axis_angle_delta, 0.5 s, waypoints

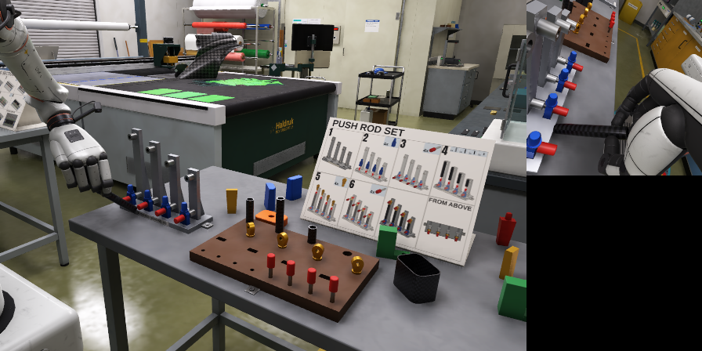R 525 334 57, 11 -10 -99, -25 -97 7, 5, tips 25 47 154, 26 83 157, 9 63 92, -14 59 83, -31 58 75. Base. Camera -53 -539 462, 79 51 -33, 55 -83 2

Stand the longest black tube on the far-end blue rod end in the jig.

position: 1.8 -2.6 2.5; rotation: 0.33 0.78 0.54 21.7; gripper: 0.0; thumb: 0.0 0.6 -0.2; index: 0.1 -0.6 -0.3; middle: 0.0 0.1 -0.3; ring: 0.0 0.2 -0.3; little: 0.1 0.1 -0.3
base: 0.0 0.0 0.0
